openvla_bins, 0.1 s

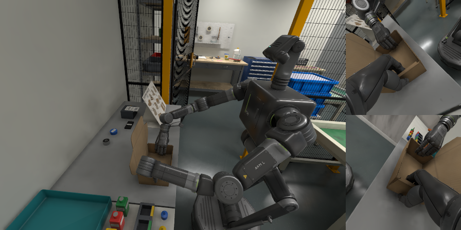R -55 242 996, -5 87 49, -16 48 -86, 13, tips 15 32 122, 20 59 123, 4 61 123, -12 63 120, -28 65 109. L -84 323 790, -6 87 49, -14 48 -87, 4, tips 15 -32 124, 21 -51 125, 4 -51 125, -12 -50 122, -27 -49 109. Base. Camera 1523, 5 -87 -49

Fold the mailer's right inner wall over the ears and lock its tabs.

128 128 128 128 128 128 32 128 126 128 128 130 128 128 130 128 128 130 128 127 131 128 128 128 128 128 128 128 0 127 131 131 128 127 129 128 127 129 128 128 128 128 128 128 128 128 128
